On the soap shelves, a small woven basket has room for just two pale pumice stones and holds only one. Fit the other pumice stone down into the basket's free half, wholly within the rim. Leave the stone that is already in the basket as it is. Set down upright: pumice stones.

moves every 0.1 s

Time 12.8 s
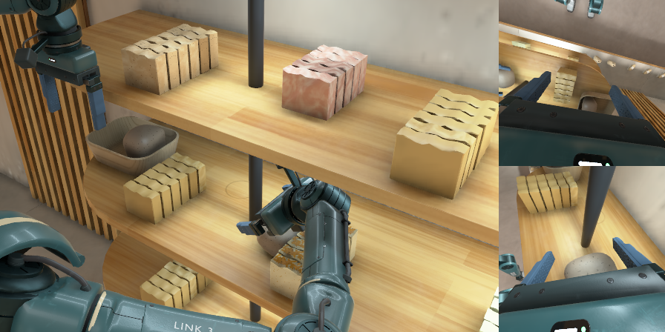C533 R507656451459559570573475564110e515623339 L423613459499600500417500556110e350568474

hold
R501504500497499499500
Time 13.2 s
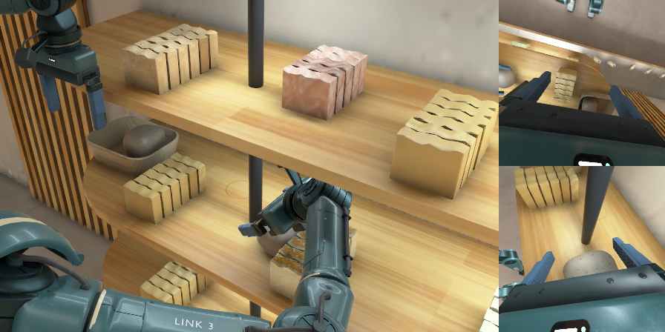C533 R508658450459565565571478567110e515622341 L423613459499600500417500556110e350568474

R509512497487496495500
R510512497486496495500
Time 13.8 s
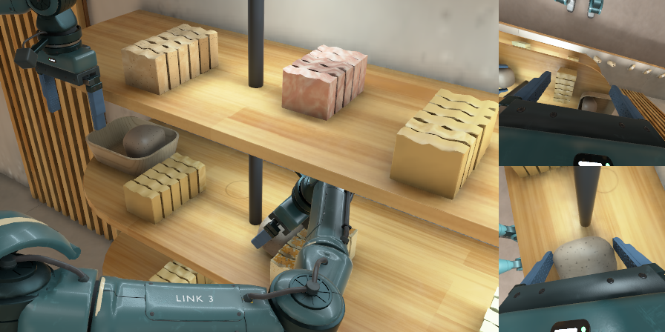C533 R513665449462581544564490576110e515619352 L423613459499600500417500556110e350568474

R504509498493498497500
R503507498495499498500
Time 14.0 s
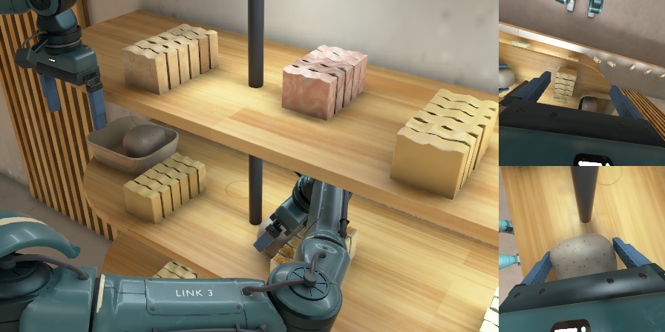C533 R514667448463585539563492577110e514619355 L423613459499600500417500556110e350568474

R503505498496499499500
hold
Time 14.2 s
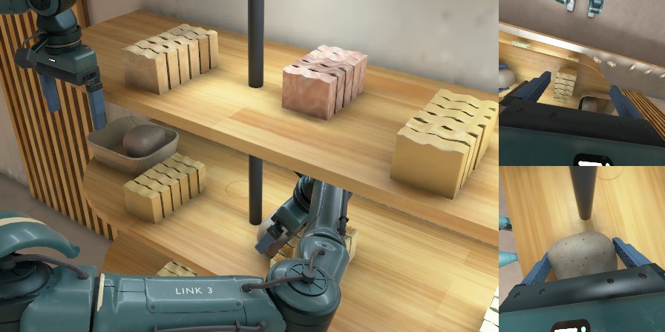C533 R514668448464586535562494578110e514619356 L423613459499600500417500556110e350568474

R500501500
hold
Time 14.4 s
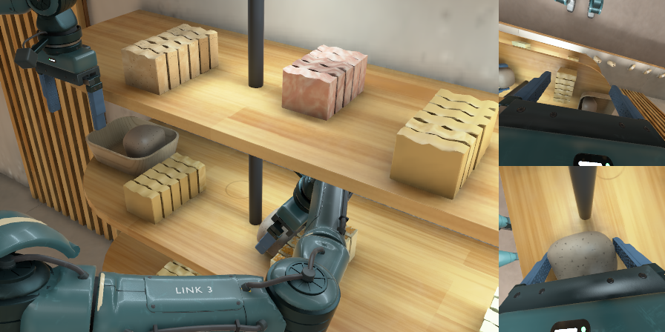C533 R514669448464586535562494578110e514619356 L423613459499600500417500556110e350568474

R500500500500500500460
R500500500500500500460
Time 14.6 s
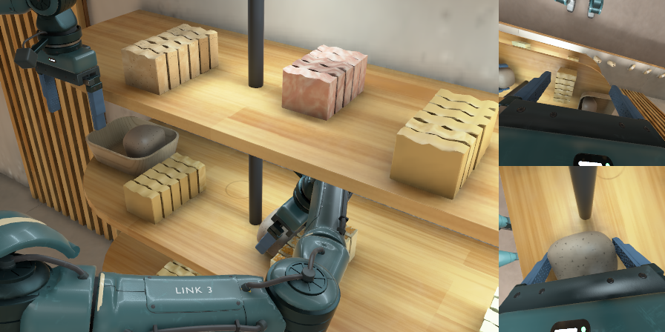C533 R514669448464586535562495578104e514619356 L423613459499600500417500556110e350568474

R500500500500500500460
R500500500500500500460
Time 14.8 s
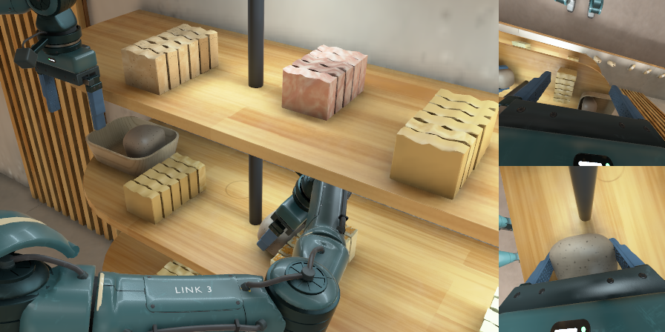C533 R514668448464586536562494578097e514619356 L423613459499600500417500556110e350568474

R501503499499500500490
R501503499499500500490
R501503499499500500490
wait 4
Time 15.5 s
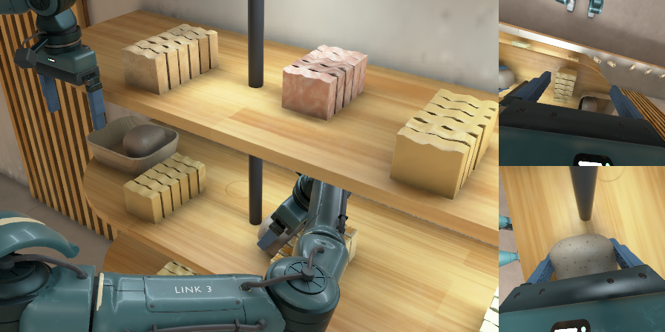C533 R514668448464586535562494578096e514618357 L423613459499600500417500556110e350568474

R499501499502500500500
R498498500504500500500
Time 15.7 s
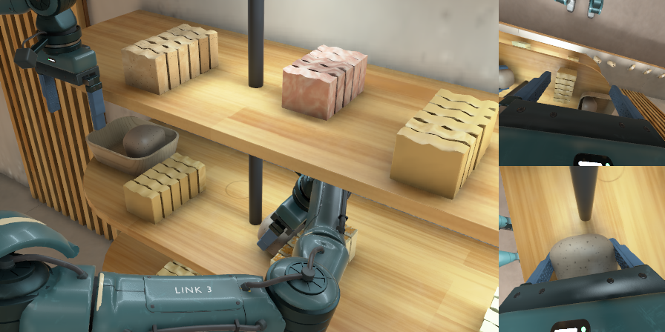C533 R514668448464586536562493578096e514619356 L423613459499600500417500556110e350568474

R496494500506499501500
R494490500509499501500
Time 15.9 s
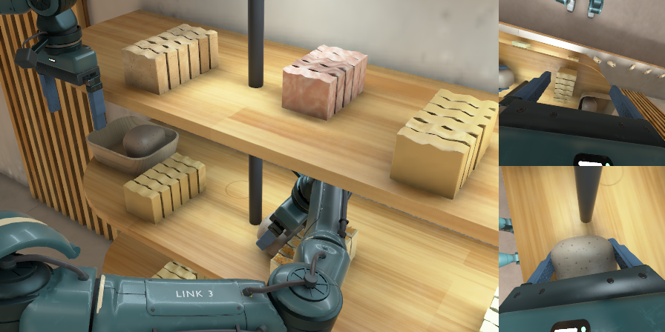C533 R513667448464585539562491578095e514619354 L423613459499600500417500556110e350568474

R493487500512498500490
R493487500514497499490
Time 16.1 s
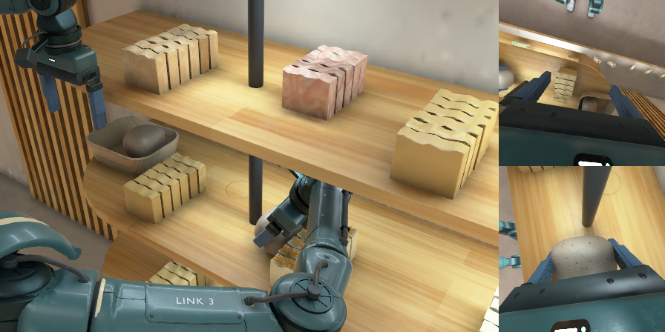C533 R512664448463580546561484578094e515620350 L423613459499600500417500556110e350568474

R492488499514497497490e502499479
R492489499513497496500
